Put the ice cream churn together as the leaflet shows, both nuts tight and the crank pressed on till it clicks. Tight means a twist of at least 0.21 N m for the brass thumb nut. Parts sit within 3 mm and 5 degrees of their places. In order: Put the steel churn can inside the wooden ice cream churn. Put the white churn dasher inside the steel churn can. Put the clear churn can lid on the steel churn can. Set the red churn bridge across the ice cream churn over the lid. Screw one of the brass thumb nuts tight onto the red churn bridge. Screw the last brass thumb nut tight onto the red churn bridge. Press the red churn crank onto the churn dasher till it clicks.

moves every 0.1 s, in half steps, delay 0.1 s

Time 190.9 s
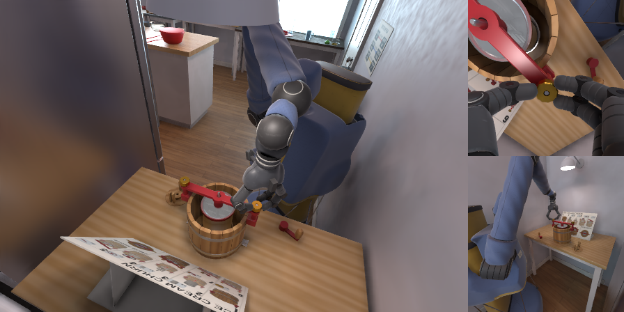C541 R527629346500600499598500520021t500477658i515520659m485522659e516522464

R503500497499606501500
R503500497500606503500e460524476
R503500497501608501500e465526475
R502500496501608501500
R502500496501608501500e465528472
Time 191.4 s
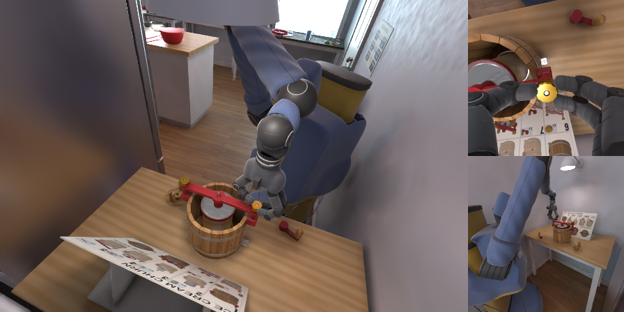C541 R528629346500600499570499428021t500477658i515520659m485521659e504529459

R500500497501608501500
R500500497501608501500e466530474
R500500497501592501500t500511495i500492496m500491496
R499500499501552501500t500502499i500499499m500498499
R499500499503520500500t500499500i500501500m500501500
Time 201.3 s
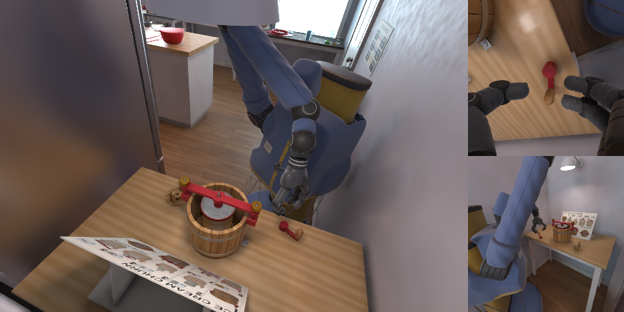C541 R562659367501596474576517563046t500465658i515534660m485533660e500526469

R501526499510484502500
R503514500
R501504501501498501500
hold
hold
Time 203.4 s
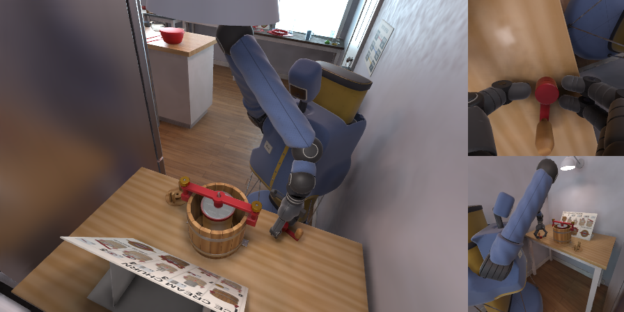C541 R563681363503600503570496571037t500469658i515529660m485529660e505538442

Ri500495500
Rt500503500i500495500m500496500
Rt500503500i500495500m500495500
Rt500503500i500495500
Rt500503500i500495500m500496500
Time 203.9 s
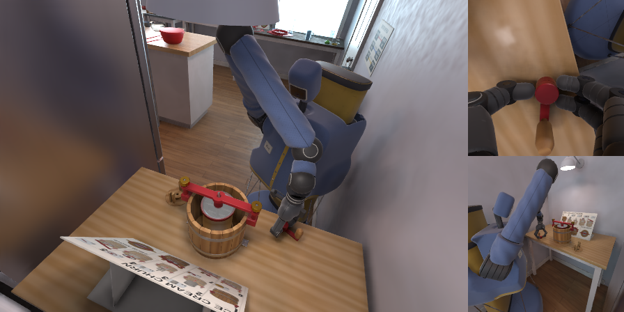C541 R563681363503600503570496571025t500474659i515522660m485522660e505538442

Rt500498500i500499500m500496500
Rt500499500m500500501
Rt500509496i500493497m500494498
Rt500518491i500486493m500488494
Rm500488493
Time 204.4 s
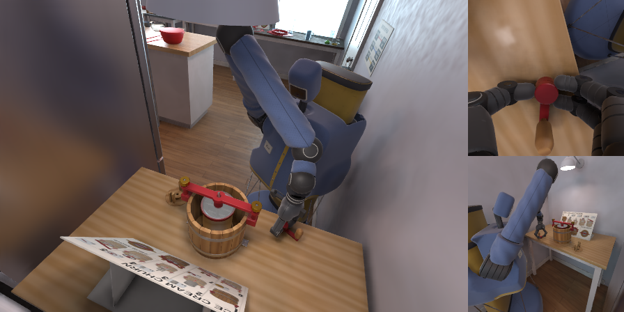C541 R563681363503600502570496571021t500476658i515520660m485520660e505538442

Rt500516492i500485493m500486493
hold
hold
R503484500
R503468500499502501500e505486520
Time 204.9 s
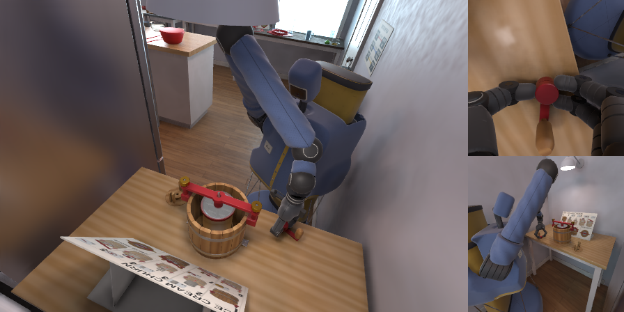C541 R563680363503600503570496571021t500476658i515520660m485520660e505537443

R501450501491516502500e498476540
R501434504483532502500t500517491i500484492m500485492e485472556
R500420506476544500500t500520489i500482491m500484491e476468567
R501410504473552500500t500522488i500481490m500482490e479468572
R503404503473554497500t500523487i500480489m500481489e482472573
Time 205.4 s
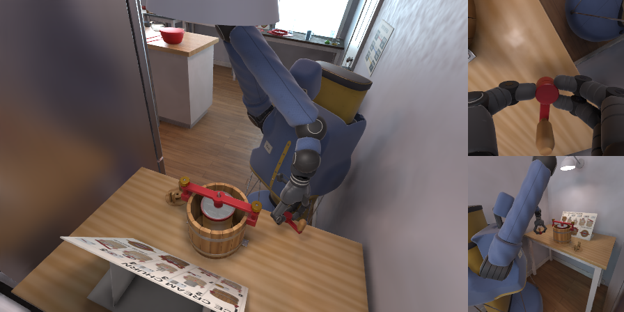C541 R563661363500599485589507545020t500477658i515520660m485520660e503529459

R503404503475554493500i500479489e484474573
R499402501478556490500e486476569
R499402501480556486500e488480564
R496400501481556485500e488484562
R492398500484556482500e491488556
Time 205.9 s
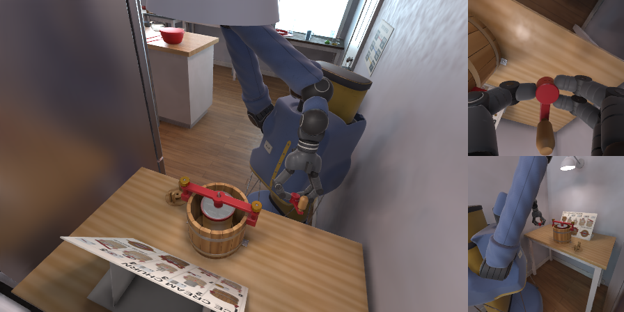C541 R562634363496594466600501491020t500477658i515520661m485520660e499523478

R485398498488556481500e490490552
R475400496490556480500e489492545
R461408492491556478500e484496539
R444418491496556477500
R426440489498556477500
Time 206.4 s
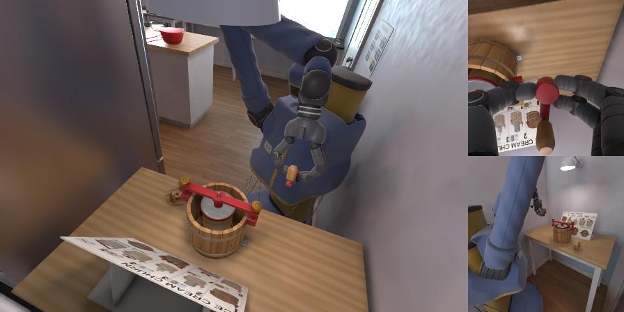C541 R552608362495592460578479442020t500477658i515520661m485520660e495521490

R410462486501558477500e467514511
R403484485505558479500e467518500
R404498486508556479500e465520488
R406512485511556479500e467522478
R406520485514556482500e476520470
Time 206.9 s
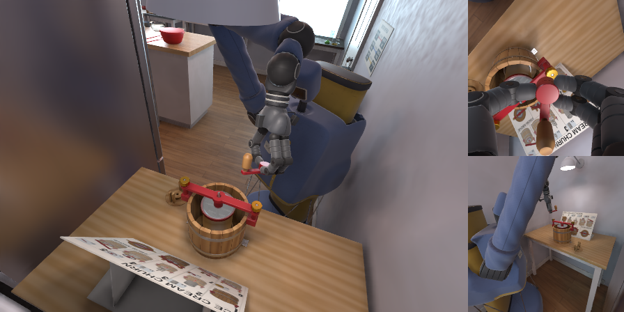C541 R525604359496595469530471409020t500477658i515520661m485520660e485527489

R409528485516556485500t500522487i500479488m500480488e485520459
R417532485521554487500e493518450
R427542487523554490500e505516439
R440550487523550493500e527504443
R467550490519538497500e528502453
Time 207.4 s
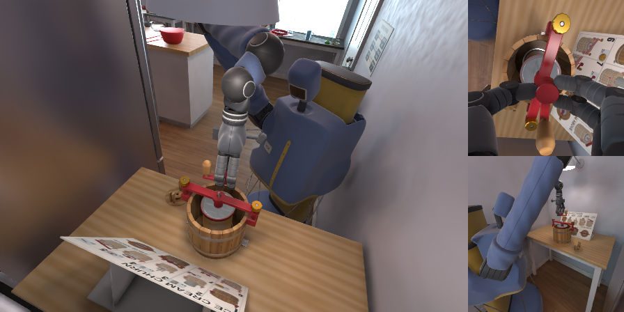C541 R502615356499599489477489403020t500477658i515520661m485520660e484531476

R489540497513526499500e514508461
R500524500
R503506500501502501500
R503498500501500501500
hold
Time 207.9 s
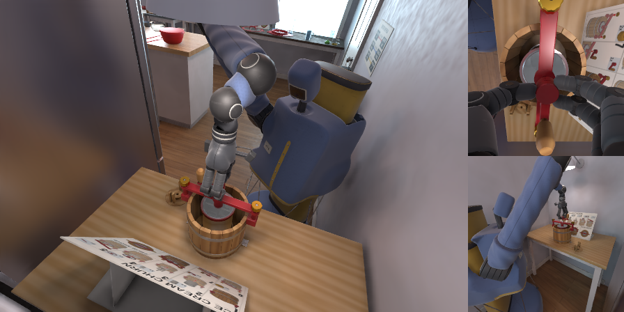C541 R500621355499600496465495406020t500477658i515520661m485520660e486532471

R504498499
R503502500499500501500
R504504502496498501500
R504508502
R503508500
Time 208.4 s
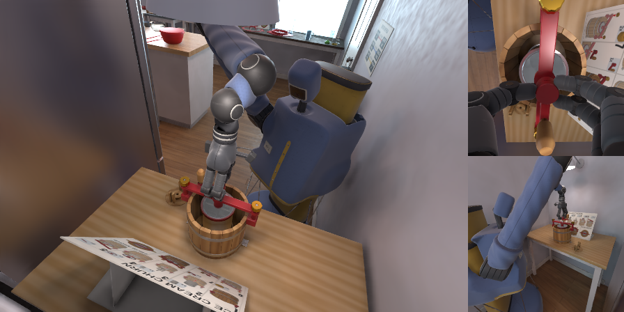C541 R500623356498600494466494406020t500477658i515520661m485520660e484533472

R503508497
R503508500
R503508500
R503508500
R503508500
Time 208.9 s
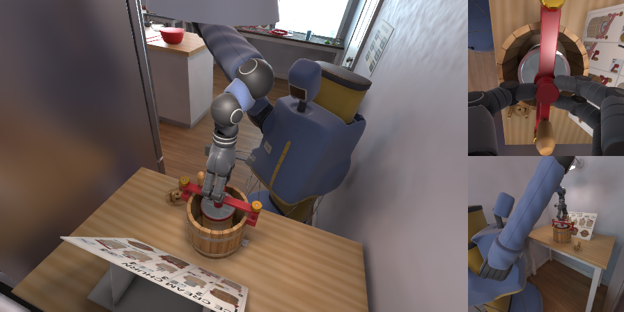C541 R500625356498600494466494406020t500477658i515520661m485520660e482534472

R503508500
R503510500
R503508500
R501504499
R503498497
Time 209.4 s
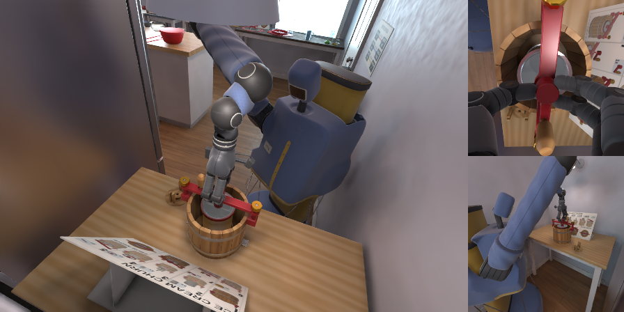C541 R500628356498600494466493406020t500477658i515520660m485520660e480535472

Rt500522488m500479487
hold
R503498500
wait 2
R503508500
R503516500
R504516499
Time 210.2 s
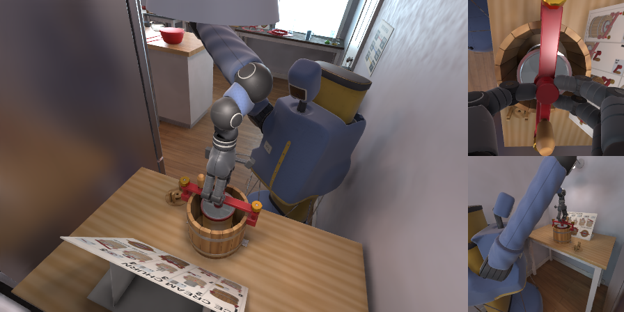C541 R500628356498600493466493406020t500477658i515520660m485520660e480536472

R503516497t500522487i500479489m500481490
hold
hold
R503520500
R503526500
hold
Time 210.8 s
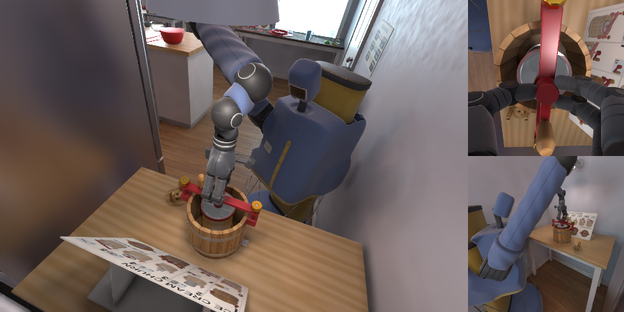C541 R500628356498600493466493406021t500477657i515520660m485520660e479536471

hold
hold
R503516497
R503510497
R504504499
R504500499t500517491i500484493m500485493
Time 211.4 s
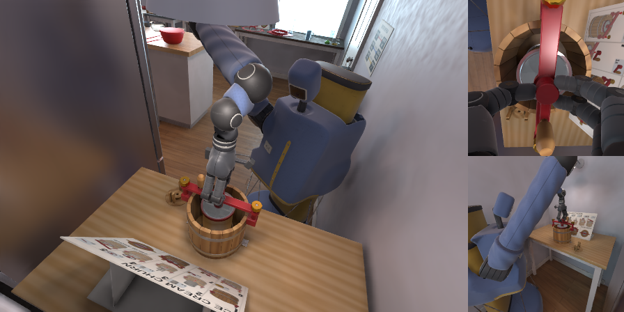C541 R500628356498600494466493406021t500477658i515520660m485520660e480536471

Rt500506497i500494498m500495498
R506500500t500499500i500501500m500501500
Rt500498500i500502500m500502500
Rt500496500i500504500m500503500
Rt500496500i500504500m500504500
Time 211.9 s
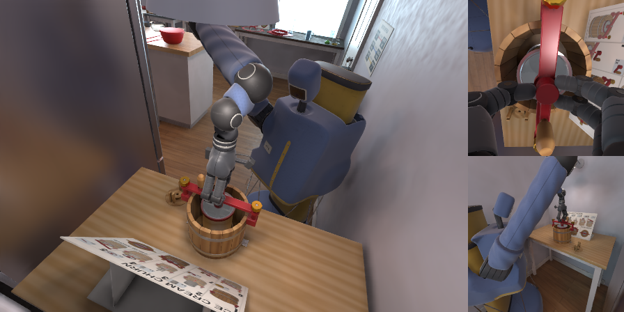C541 R500628356498600494466494406025t500474658i515522660m485522660e480536471

Rt500492500i500509500m500510500
Rt500495501m500508500
Rm500505500
Rm500501500
hold
hold
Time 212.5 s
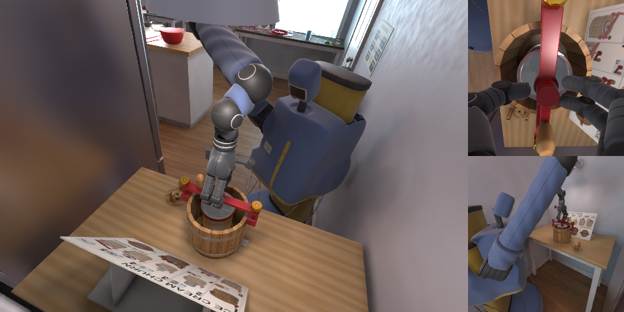C541 R500628356498600494466494406041t500467659i515531660m485531660e480536471

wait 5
R503500497
hold
hold
R503498500
R503492500
R503466500499500501500
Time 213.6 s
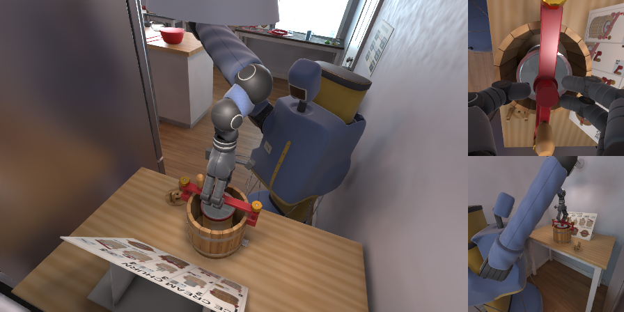C541 R500628355498600494466494406041t500467659i515531660m485531660e480536471

R504440502496500501500t500497500i500504500m500504500e524476521
R509424513488500505500
R511422528481500506500t500497500
R517430549478500506500
R521442562480500507500e480486601
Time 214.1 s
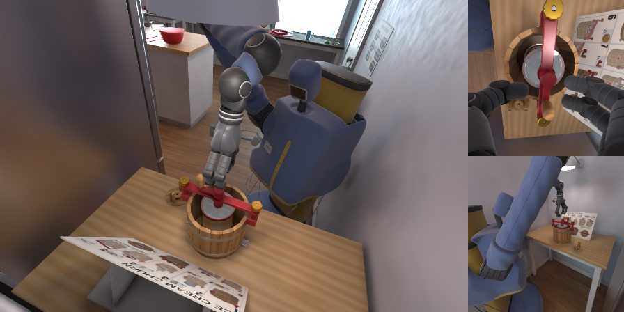C541 R502609361494598481466480408047t500464659i515535660m485535660e481530487

R521450554483500507500e489488584
R516460536487500504500e492494560
R508478515
R504494502500500500500
hold
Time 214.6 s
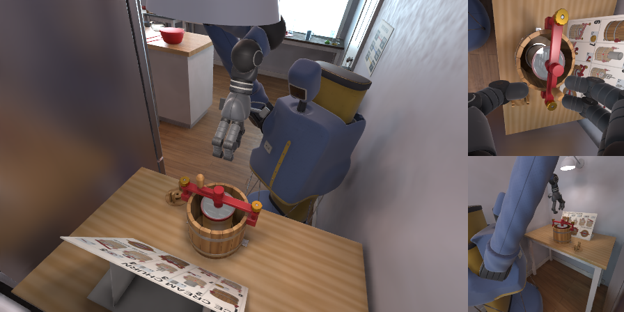C541 R505601370491595471467470410048t500464659i515535660m485535660e480527501

hold
hold
hold
hold
hold
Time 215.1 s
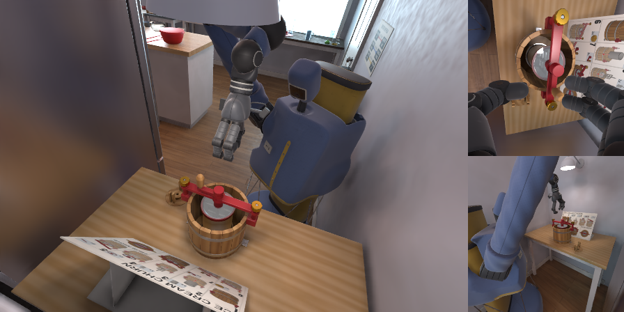C541 R505601370491595471467470410048t500464659i515535660m485535660e480527501

hold
hold
hold
hold
hold
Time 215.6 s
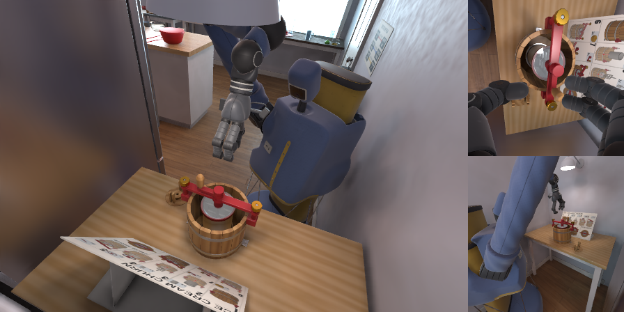C541 R505601370491595471467470410048t500464659i515535660m485535660e480527501

done
